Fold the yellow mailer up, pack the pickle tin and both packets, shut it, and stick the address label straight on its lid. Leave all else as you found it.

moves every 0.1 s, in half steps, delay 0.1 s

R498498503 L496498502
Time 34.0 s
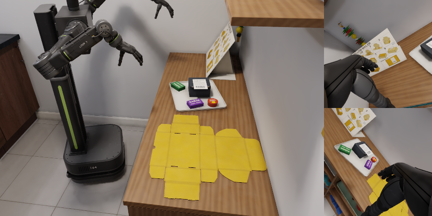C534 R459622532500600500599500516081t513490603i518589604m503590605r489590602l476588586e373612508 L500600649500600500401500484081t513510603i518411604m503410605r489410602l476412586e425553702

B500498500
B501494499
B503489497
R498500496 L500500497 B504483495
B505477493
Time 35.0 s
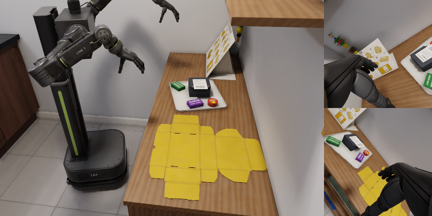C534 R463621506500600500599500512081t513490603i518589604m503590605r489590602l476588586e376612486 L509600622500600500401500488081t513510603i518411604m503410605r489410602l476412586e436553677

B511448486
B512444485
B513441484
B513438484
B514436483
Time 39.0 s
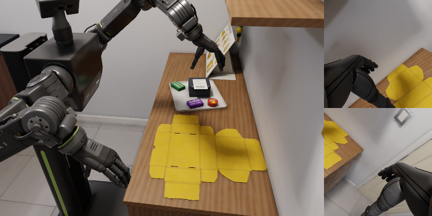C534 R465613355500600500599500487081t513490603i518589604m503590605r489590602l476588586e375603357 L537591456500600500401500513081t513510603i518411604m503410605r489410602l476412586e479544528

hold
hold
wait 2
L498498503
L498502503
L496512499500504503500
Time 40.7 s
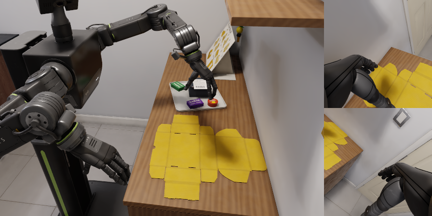C534 R465612355500600500599500487081t513490603i518589604m503590605r489590602l476588586e375602357 L530620453482598491416489553081t513510603i518411604m503410605r489410602l476412586e496582544

Re501500498 L493594561472522494500e476674583
L500594578476514489500e455664587
L502592595482506484500e435654587
L504590609489502479500e420640584
L504586619496498476500e409618581
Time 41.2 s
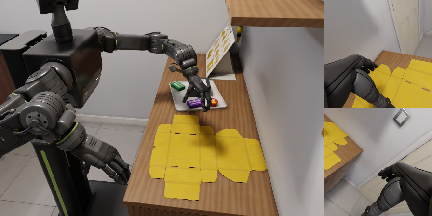C534 R465612355500600500599500487081t513490603i518589604m503590605r489590602l476588586e375602357 L529640467486596476423505564081t513510603i518411604m503410605r489410602l476412586e487616563

L500580624504496475500e406594576
L497572622510494475500e408570570
L492562615514494475500e412554561
L490552604517494478500e422538551
L488540587516496482500e435526541
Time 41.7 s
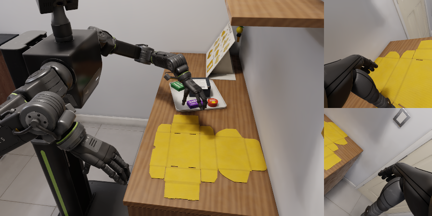C534 R465612355500600500599500487081t513490603i518589604m503590605r489590602l476588586e375602357 L530656492505598480424517562081t513510603i518411604m503410605r489410602l476412586e467632578

L489530570515496487500e451514530
L490520548512498491500e466508521
L495510529e481504511
L497504513504500498500
hold
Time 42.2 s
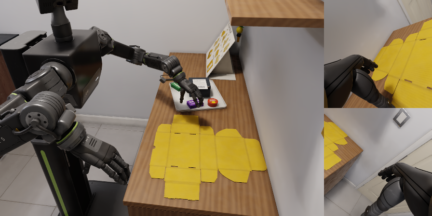C534 R465612355500600500599500487081t513490603i518589604m503590605r489590602l476588586e375602357 L529661504513598488424518562081t513510603i518411604m503410605r489410602l476412586e460634582

hold
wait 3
L496498502
hold
hold
hold
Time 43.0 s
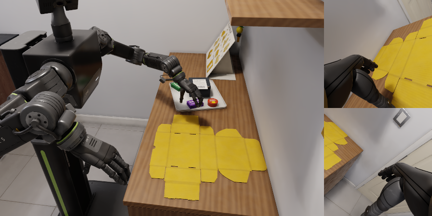C534 R465612355500600500599500487081t513490603i518589604m503590605r489590602l476588586e375602357 L529661504513599489424517562081t513510603i518411604m503410605r489410602l476412586e460633582

hold
R499502502
R498508499501502498500
R501518496503504500500e502514501
R502528491506504499500e503526502
R506542489506506499500e504538505
R510556490507506498500e507546508 L499498502
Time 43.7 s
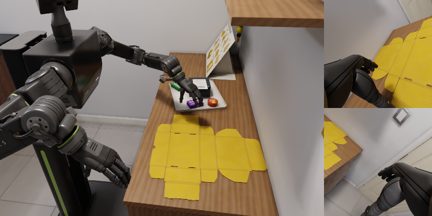C534 R465615354501600503599500486081t513490603i518589604m503590605r489590602l476588586e375606357 L529661504513599489424517562081t513510603i518411604m503410605r489410602l476412586e460634582

R518570493510506497500e508554509
R524580501511504496500e514564511
R534590511512502497500e523572513
R546598525512500497500e533578516
R558602542512496497500e545582517
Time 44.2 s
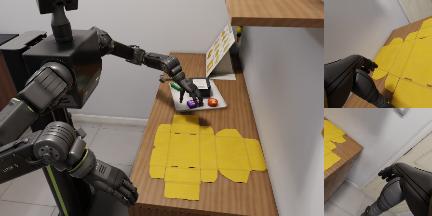C534 R470632354502599510598499482081t513490603i518589604m503590605r489590602l476588586e379619359 L529661504513599489424517562081t513510603i518411604m503410605r489410602l476412586e460633582

R571602562512490494500e558584520
R583598582511484493500e568584523
R592588604509480492500e580580524
R600576623505474491500e592572525
R602562637501470488500e598564527
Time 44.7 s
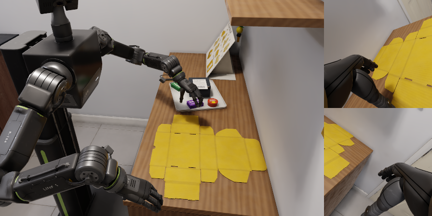C534 R487653369504598518600498491081t513490603i518589604m503590605r489590602l476588586e394636363 L529661504513599489424517562081t513510603i518411604m503410605r489410602l476412586e460633582

R601546647497466488500e605552528
R593532651495464486500e605542528
R583518650492464484500e602530528
R573508645489464484500e596518526
R560502635488466483500e588508523
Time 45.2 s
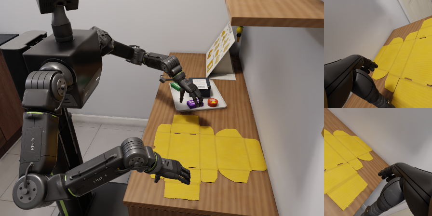C534 R508662399507598516598491516081t513490603i518589604m503590605r489590602l476588586e415644369 L529661505513599489424517562081t513510603i518411604m503410605r489410602l476412586e460633583

R549498619487470485500e580502521
R537496602488474486500e568498517
R528492582490478487500e555494514
R518494562493482489500e540494511
R509494540495488494500e527496508
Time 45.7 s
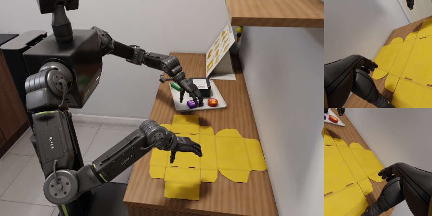C534 R518661421514599508592484537081t513490603i518589604m503590605r489590602l476588586e430643372 L529661505513599489424517562081t513510603i518411604m503410605r489410602l476412586e460633583

R504496521e515498504
hold
R499498502
hold
hold
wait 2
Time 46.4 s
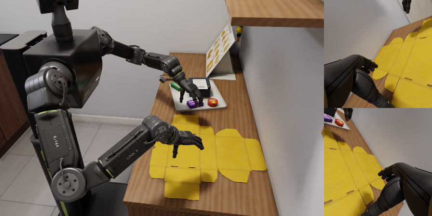C534 R519661425515599507590483541081t513490603i518589604m503590605r489590602l476588586e432643373 L529661505513599489424517562081t513510603i518411604m503410605r489410602l476412586e460633583

R497498500
hold
R496498499
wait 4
Li499500500m500508500r500503501
Li497500500m500529494r500520500l501510505
Li496500500m501547476r501549484l504536503
Li496500500m502542464r502551462l506553484
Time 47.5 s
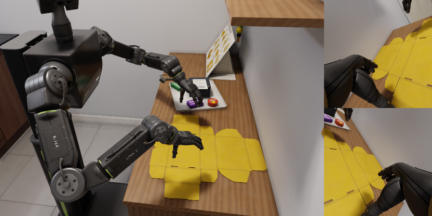C534 R519661425515599507590483541081t513490603i518589604m503590605r489590602l476588586e431643372 L529661505513599489424517562077t513510603i516411604m503430603r489423603l477418589e460633583

Lm502523467r502533458l505543462
Ll502519464
Lm500502493
Lm500501495l500499493
Lr500500496l500500496
